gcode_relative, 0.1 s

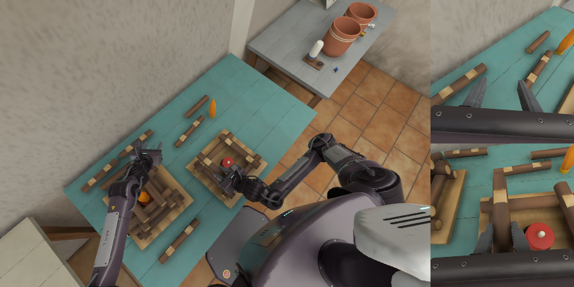R 389 -7 111, 72 20 -67, 26 -96 0, 29. L 633 175 151, 65 -46 -60, -57 -82 1, 52. Base. Camera 231 167 964, 30 -25 -92, -54 -84 5

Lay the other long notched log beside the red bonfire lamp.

T1 G91 G1 X-0.5 Y-0.8 Z-7.0 A0.0 B0.0 C0.0 S0.0
